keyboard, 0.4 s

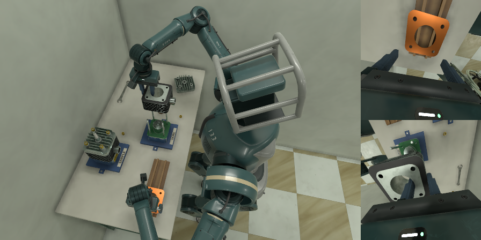R -134 734 618, 2 100 0, -98 1 21, 31. L -130 947 182, 0 100 0, 98 0 -20, 110. Base. Camera 1016, 1 84 54, 100 -1 0

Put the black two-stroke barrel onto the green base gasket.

R> a5 s29 x13
